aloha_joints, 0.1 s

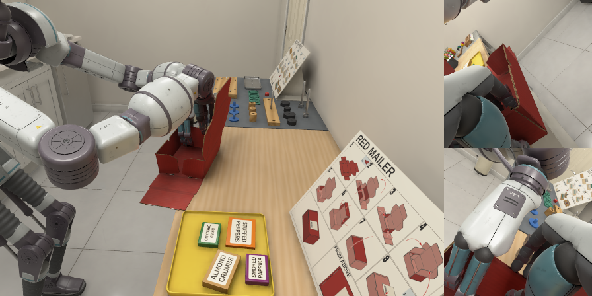R joints 95 26 -67 92 82 -64 -23, 752 92 959, 7 5 -100, 18 98 6, 29, tips 21 33 153, 30 83 155, 6 82 153. L joints 73 43 -45 100 93 -75 -61, 686 118 892, 13 -12 -98, 17 98 -10, 32, tips 20 -35 153, 30 -88 154, 5 -87 154. Torso joints 442. Base. Camera 847 -1011 1460, -3 88 -47, 100 4 3
[1.270, 0.742, -0.793, 1.752, 1.615, -1.316, -1.060, 0.27, 0.020, -0.035, 0.153, 0.030, -0.088, 0.154, 0.005, -0.087, 0.154, 1.652, 0.454, -1.168, 1.599, 1.423, -1.115, -0.397, 0.25, 0.021, 0.033, 0.153, 0.030, 0.083, 0.155, 0.006, 0.082, 0.153, 0.442, 0.000, 0.000, 0.000]

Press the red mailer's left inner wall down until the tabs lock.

[1.272, 0.741, -0.793, 1.749, 1.615, -1.317, -1.061, 0.25, 0.020, -0.036, 0.153, 0.030, -0.087, 0.154, 0.005, -0.086, 0.154, 1.650, 0.452, -1.173, 1.592, 1.423, -1.120, -0.402, 0.26, 0.022, 0.032, 0.153, 0.030, 0.083, 0.155, 0.006, 0.083, 0.155, 0.442, 0.000, 0.000, 0.000]
